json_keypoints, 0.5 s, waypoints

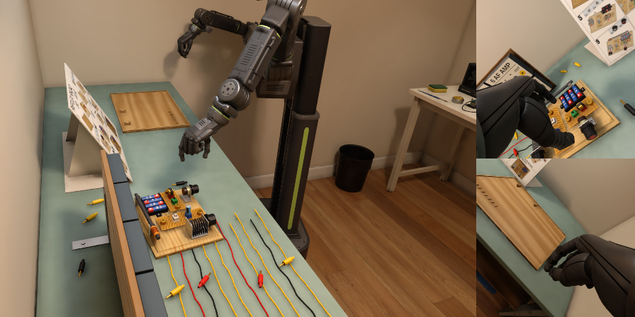R 379 -360 181, 0 0 -100, 91 42 0, 0, tips 13 44 102, 23 43 103, 3 41 105, -8 35 51, -18 34 46. L 369 582 154, 5 2 -100, -93 -36 -6, 36, tips 12 -6 104, 12 -72 106, 5 -37 62, -8 -34 55, -18 -33 50. Base. Camera 412 1534 679, -15 -86 -48, -99 13 8
{"right": {"points": [379.3, -359.9, 301.2, 370.1, -363.8, 181.2, 388.3, -355.4, 181.2], "thumb": [12.6, 43.7, 101.7], "index": [22.7, 43.0, 102.9], "middle": [3.2, 41.1, 104.8], "ring": [-8.3, 34.7, 51.0], "little": [-18.1, 34.0, 45.8]}, "left": {"points": [362.6, 580.4, 273.6, 343.3, 572.3, 152.3, 395.1, 592.3, 155.4], "thumb": [12.3, -6.4, 104.3], "index": [12.2, -72.5, 105.6], "middle": [5.3, -36.8, 62.3], "ring": [-8.2, -34.1, 55.3], "little": [-17.6, -32.8, 49.7]}, "base": [0.0, 0.0, 0.000]}

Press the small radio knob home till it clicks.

{"done": true}
